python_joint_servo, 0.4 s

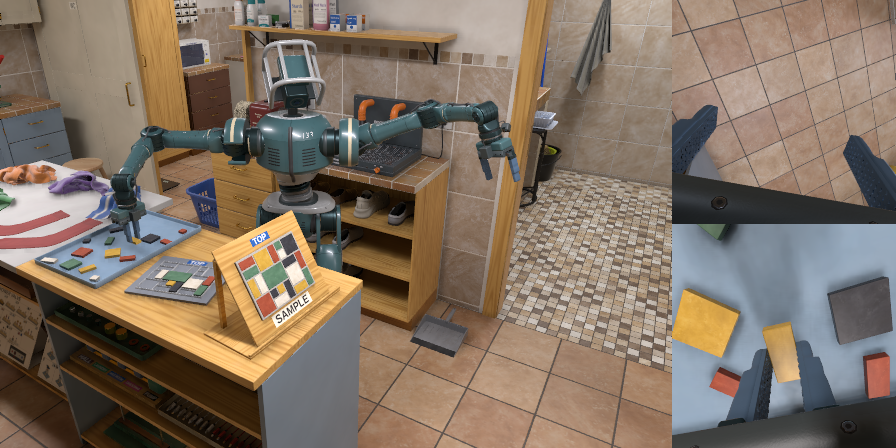R joints 70 96 -83 97 -90 77 122, 333 -555 912, 0 0 -100, -85 52 0, 23. L joints -23 116 25 57 95 -88 -82, 417 693 1183, 13 34 -93, 85 45 28, 110. Torso joints 404. Base. Camera 1945 214 1756, -90 -2 -44, -3 100 0
right.servo_j([1.219, 1.672, -1.441, 1.688, -1.562, 1.348, 2.137])
right.gripper.move(0.023)
left.servo_j([-0.405, 2.027, 0.437, 0.987, 1.650, -1.539, -1.427])
left.gripper.move(0.110)
torso.move(0.404)
base.move(0.000, 0.000, 0.000)

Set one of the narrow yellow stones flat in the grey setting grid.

right.servo_j([1.235, 1.569, -1.388, 1.665, -1.587, 1.419, 1.904])
right.gripper.move(0.018)
